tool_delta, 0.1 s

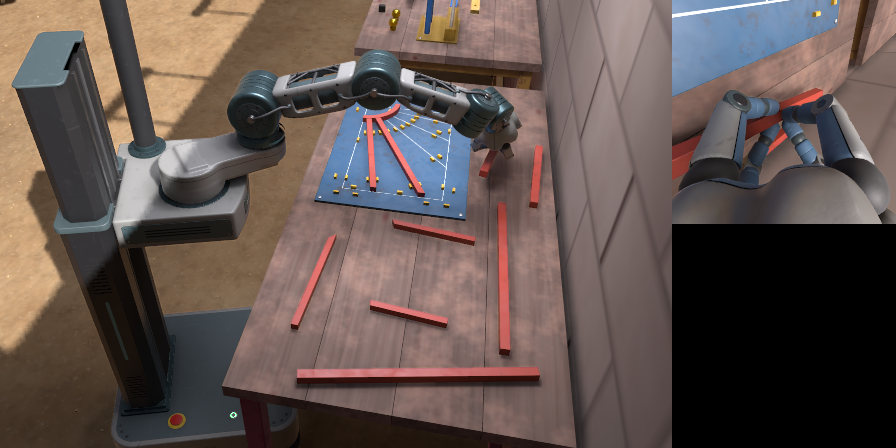R 411 907 1356, 29 72 63, 86 -49 16, 12, tips 0 -22 156, 9 0 151, 0 9 150, -22 0 156. Base. Camera 980, 0 66 75, 100 0 0

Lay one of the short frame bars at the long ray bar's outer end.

R505483478494494509488t500518491i486500491m500486491r529500483 B500500500
